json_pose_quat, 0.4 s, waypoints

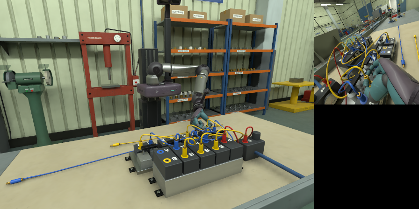R 603 50 895, 83 14 -54, 17 -98 0, 2, tips 17 35 107, 19 59 108, 6 46 62, -10 44 55, -22 42 51. Base. Camera 1193 -436 1212, -90 35 -25, 37 93 -3
{"arm": {"position": [0.603, 0.050, 0.895], "rotation": [0.040, -0.873, -0.078, -0.479], "gripper": 0.002, "thumb": [0.017, 0.035, 0.107], "index": [0.019, 0.059, 0.108], "middle": [0.006, 0.046, 0.062], "ring": [-0.010, 0.044, 0.055], "little": [-0.022, 0.042, 0.051]}, "base": [0.000, 0.000, 0.000]}

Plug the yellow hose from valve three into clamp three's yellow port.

{"arm": {"position": [0.602, 0.052, 0.888], "rotation": [0.044, -0.881, -0.072, -0.465], "gripper": 0.000, "thumb": [0.022, 0.065, 0.083], "index": [0.026, 0.031, 0.083]}}
